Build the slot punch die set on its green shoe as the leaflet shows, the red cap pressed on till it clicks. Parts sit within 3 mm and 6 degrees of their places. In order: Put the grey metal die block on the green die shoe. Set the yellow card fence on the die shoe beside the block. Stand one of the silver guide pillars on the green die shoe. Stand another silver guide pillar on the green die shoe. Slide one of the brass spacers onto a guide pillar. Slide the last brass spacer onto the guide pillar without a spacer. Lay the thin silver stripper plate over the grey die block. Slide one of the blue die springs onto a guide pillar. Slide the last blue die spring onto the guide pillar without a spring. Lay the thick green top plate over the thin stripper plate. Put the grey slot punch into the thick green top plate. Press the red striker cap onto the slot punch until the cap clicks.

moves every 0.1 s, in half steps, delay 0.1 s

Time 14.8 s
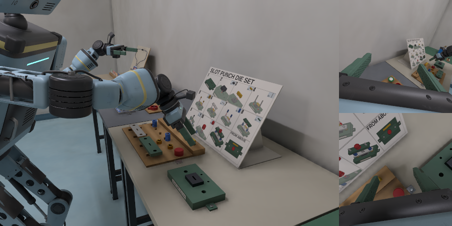C521 R516600447554584496492500400081e438543390 L442541611591507459459504409110e337581601

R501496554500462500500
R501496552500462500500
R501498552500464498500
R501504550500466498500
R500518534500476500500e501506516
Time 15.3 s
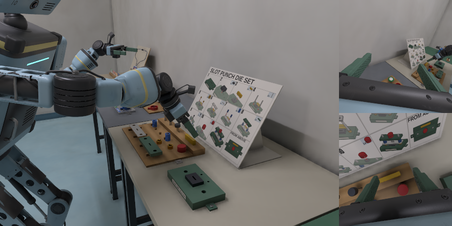C521 R516600462553584514527499404081e439544394 L442541611591507459459504409110e337581601

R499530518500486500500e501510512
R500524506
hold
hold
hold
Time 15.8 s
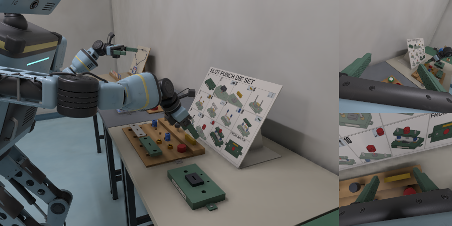C521 R516604467551584520539499408081e439546397 L442541611591507459459504409110e337581601

R500514498502500500500
R498528498
R498534498
R500528500
R500516500
